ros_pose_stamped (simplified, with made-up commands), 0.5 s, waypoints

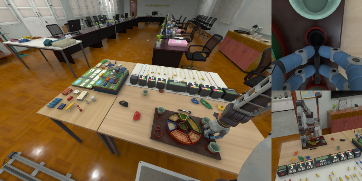R 619 -201 41, -1 0 -100, -1 -100 0, 4, tips 19 -10 146, 18 11 146, -18 10 146, -18 -10 146. Base. Head 15 42. Camera 246 212 674, 71 19 -67, 26 -97 0
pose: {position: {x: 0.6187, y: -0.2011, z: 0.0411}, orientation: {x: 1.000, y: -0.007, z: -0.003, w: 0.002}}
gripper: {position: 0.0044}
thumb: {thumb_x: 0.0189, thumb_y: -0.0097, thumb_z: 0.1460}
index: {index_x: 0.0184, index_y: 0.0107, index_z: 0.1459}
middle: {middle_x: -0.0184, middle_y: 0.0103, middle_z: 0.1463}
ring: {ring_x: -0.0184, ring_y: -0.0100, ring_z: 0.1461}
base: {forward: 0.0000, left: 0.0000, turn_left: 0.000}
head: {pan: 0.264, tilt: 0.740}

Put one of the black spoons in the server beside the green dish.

pose: {position: {x: 0.6187, y: -0.2010, z: 0.0467}, orientation: {x: 1.000, y: -0.007, z: -0.003, w: 0.002}}
gripper: {position: 0.0114}
thumb: {thumb_x: 0.0189, thumb_y: -0.0143, thumb_z: 0.1463}
index: {index_x: 0.0184, index_y: 0.0153, index_z: 0.1462}
middle: {middle_x: -0.0184, middle_y: 0.0150, middle_z: 0.1466}
ring: {ring_x: -0.0184, ring_y: -0.0147, ring_z: 0.1464}
base: {forward: -0.0001, left: 0.0002, turn_left: 0.000}
head: {pan: 0.265, tilt: 0.739}
